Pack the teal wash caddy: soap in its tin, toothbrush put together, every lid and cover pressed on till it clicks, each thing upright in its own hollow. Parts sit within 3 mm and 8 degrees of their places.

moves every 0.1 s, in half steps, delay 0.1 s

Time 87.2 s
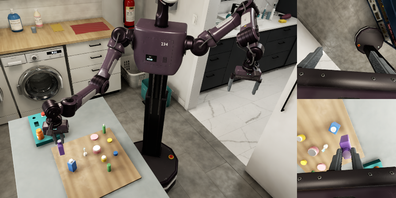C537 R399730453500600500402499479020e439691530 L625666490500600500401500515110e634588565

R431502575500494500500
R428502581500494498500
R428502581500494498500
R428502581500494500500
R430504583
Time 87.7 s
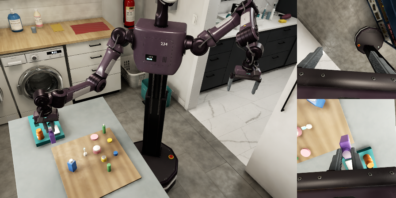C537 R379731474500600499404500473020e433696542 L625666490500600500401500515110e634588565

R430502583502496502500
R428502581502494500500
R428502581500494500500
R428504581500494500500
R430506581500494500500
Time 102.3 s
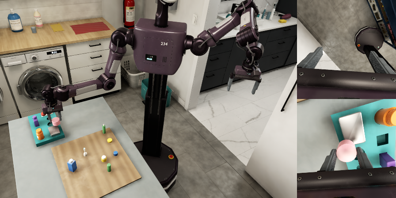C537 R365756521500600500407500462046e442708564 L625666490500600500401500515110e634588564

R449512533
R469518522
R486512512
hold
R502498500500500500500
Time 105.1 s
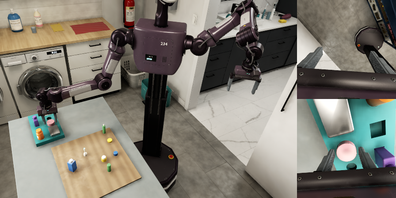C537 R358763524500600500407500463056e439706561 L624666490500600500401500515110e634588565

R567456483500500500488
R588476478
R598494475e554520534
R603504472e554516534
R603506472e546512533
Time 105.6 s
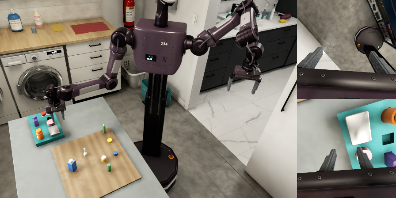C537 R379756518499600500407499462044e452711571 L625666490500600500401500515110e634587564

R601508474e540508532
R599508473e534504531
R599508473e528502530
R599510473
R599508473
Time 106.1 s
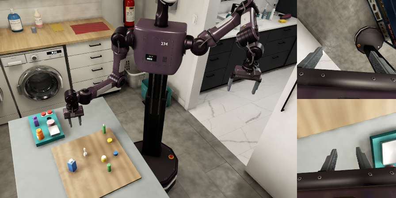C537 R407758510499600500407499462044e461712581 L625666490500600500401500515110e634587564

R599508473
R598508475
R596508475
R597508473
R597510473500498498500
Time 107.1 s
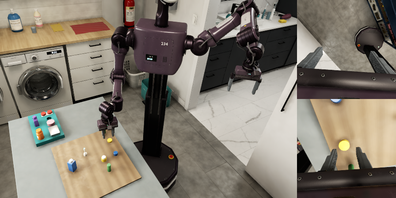C537 R455766497500600500408500462044e462712583 L625666490500600500401500515110e634587564

R500506502
hold
hold
R498512502
R497524504
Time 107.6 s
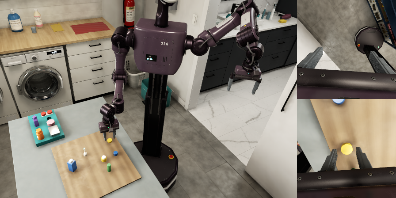C537 R455768497500600500408500462044e464712583 L625666490500600500401500515110e634587564

R499524504
R498516502
R498508502
hold
hold
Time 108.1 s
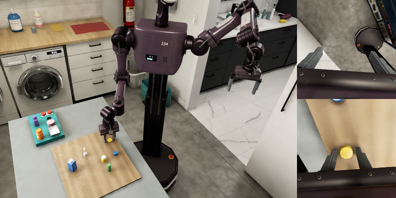C537 R455773497500600500408500462044e467712582 L625666490500600500401500515110e634587564

R498500502500500500460
R498500502500500500460
R500498502500500500460
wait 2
R498500502500500500466
hold
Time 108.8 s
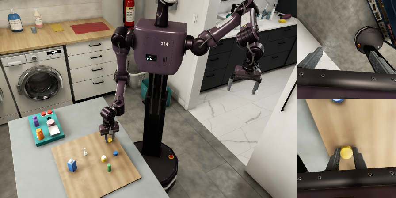C537 R455773497500600500408500462029e467712582 L625666490500600500401500515110e634587564

hold
R498496502
R497484492
R495470475
R493468449
R490470424
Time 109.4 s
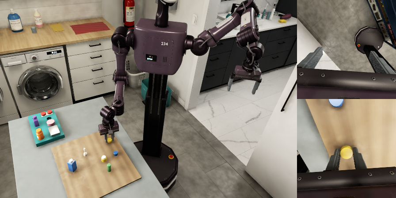C537 R455769493499600500408500462029e463712576 L625666490500600500401500515110e634587564

R488472412
R488474413
R491476422
R491478432
R493490449
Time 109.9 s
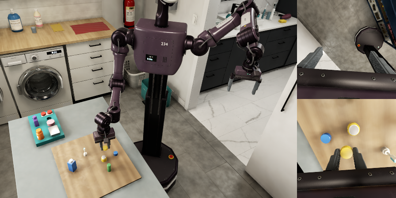C537 R452762469500600501408500462029e462709553 L625666490500600500401500515110e634588565

R495500465
R497502481498500500500
R497500495
hold
hold
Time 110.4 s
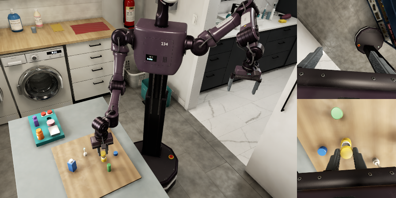C537 R451762462500600500408500462029e463708548 L625666490500600500401500515110e634588565

R502506498487500494500
R503512494477500491500
R502512498483500494500
R500508502
R498508502
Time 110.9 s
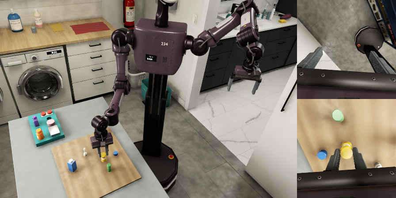C537 R452764461505599489408500462029e471709552 L625666490500600500401500515110e634588565

R498510500
hold
R500502500502500500500
R500500500506500503500
R500500500511500506500
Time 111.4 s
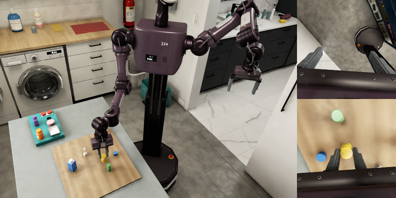C537 R452766460504599490408500462029e470708551 L625666490500600500401500515110e634588565

R500502500513500506500
R498506502514500504500
R498512502
R498516502502500500500
R497520506
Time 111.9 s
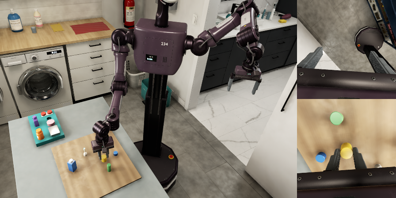C537 R452767460500600500408500462029e467707546 L625666490500600500401500515110e634587565

R497520504
R497508504
R497496506
R497484506
R499476504
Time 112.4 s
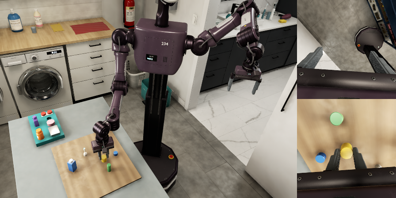C537 R452767460500600500408500462029e466707546 L625666489500600500401500515110e634588564

R501482506
hold
hold
R498500500
R496498501
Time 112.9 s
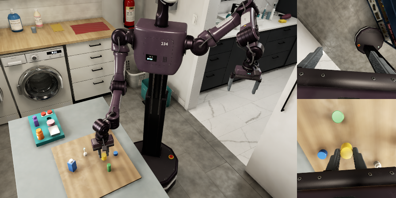C537 R453764460500600500408500462029e465707546 L625666490500600500401500515110e634588565

R482492514
R464486529
R443478545
R430472557
R421472562
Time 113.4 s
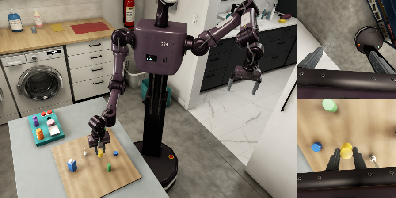C537 R443760467500600499408500461029e459709554 L625666490500600500401500515110e634588565

R421476562
R421486560502502500500e485506538
R421494562e493506535
R419498563e494504529
R419498563e493502523
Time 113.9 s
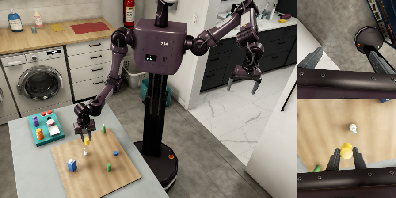C537 R421756484500600500407500462029e455711565 L625666490500600500401500515110e634588565

R419498563
R419498561
R419498563
R419498563
R421498562
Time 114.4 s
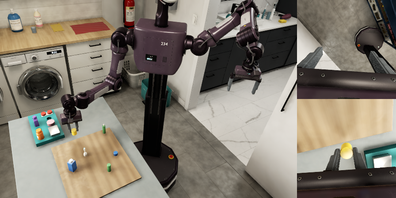C537 R398756501500600500407500462029e454711569 L625666490500600500401500515110e634588565

R421498562
R419498563
R419498563
R420498564
R421496562
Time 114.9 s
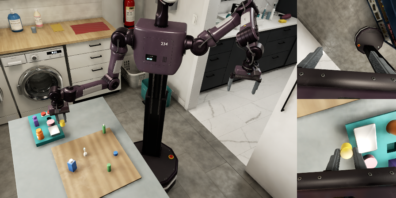C537 R376755518500600500407500462029e448710567 L625666490500600500401500515110e634588564

R421498562
R421498562
R428502557
R439506550
R457514536
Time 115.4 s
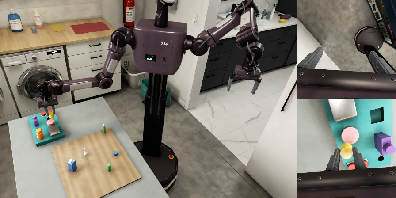C537 R356756533501600500407501462029e439706565 L625666490500600500401500515110e634588564

R472520524
R488514512
hold
hold
hold
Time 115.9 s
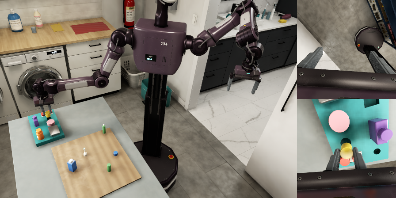C537 R349759538500600500407500462029e435704564 L624666490500600500401500515110e634588564

hold
hold
R502498502
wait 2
R505510497
R507520491498500500500
R505520493
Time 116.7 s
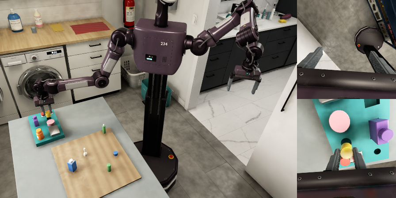C537 R350761538500600500407500462029e435705564 L625666490500600500401500515110e634588564

R502516498
R502514502
R502514502
R502512502
R502508502
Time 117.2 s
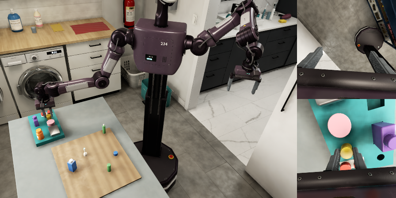C537 R350766537500600500407500462029e436705563 L624666490500600500401500515110e634588564

hold
hold
R500500502500500500510
hold
hold
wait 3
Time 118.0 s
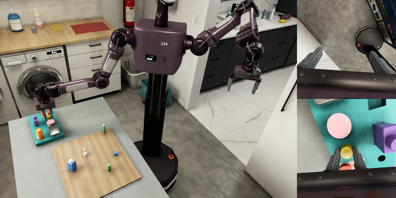C537 R350766537500600499407500462033e436705562 L625666490500600500401500515110e634588564

R502500500
hold
R502496500
R505478497
R514460486
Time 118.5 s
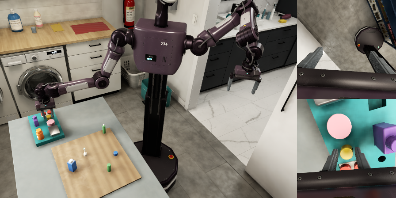C537 R350766537500600500407500462039e436705563 L624666490500600500401500515110e634588564

R536466459
R558482431
R573492423
R579496426
R582500433500500500500
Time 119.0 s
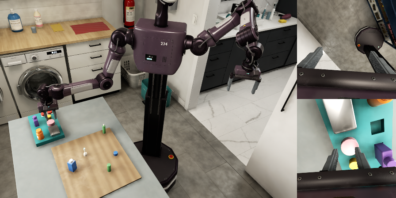C537 R364760521500600500407500462039e444708563 L625666490500600500401500515110e634587564

R585502437
R591502442
R592500446
R594502450
R595504455
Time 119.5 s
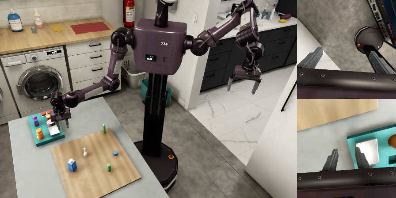C537 R389760504499600500407499463039e453711566 L625666490500600500401500515110e634588565

R597506459
R598506461
R600504463
R600504463
R600506465
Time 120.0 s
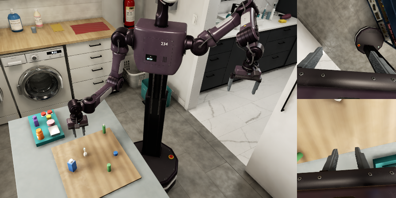C537 R417762492499600500407499463039e458712569 L625666490500600500401500515110e634588565

R600504465e515502496
R598504463e513500492
R600504463
R600504461
R596504461500498498500
